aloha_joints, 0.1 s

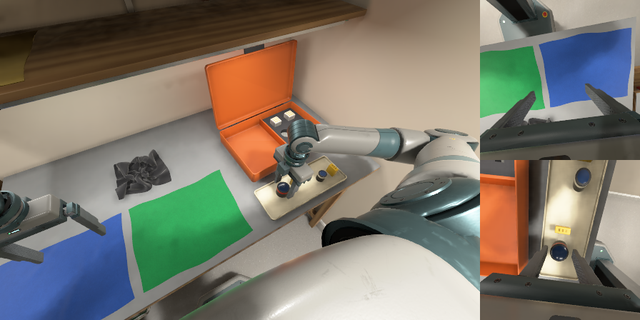R joints 22 66 -44 137 61 -93 -32, 366 -346 846, 0 0 -100, -100 -2 0, 62. L joints 73 58 -78 134 81 -94 75, 439 269 959, 0 0 -100, 0 100 0, 128. Torso joints 755. Base. Head -28 52. Camera 120 -36 1473, 54 -29 -79, -47 -88 0
[1.269, 1.008, -1.369, 2.333, 1.416, -1.640, 1.304, 1.00, 0.390, 1.154, -0.761, 2.390, 1.063, -1.629, -0.559, 0.49, 0.755, 0.000, 0.000, 0.000, -0.487, 0.909]

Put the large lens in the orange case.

[1.268, 1.008, -1.370, 2.333, 1.416, -1.640, 1.304, 1.00, 0.381, 1.151, -0.767, 2.383, 1.048, -1.618, -0.563, 0.49, 0.755, 0.000, 0.000, 0.000, -0.486, 0.909]
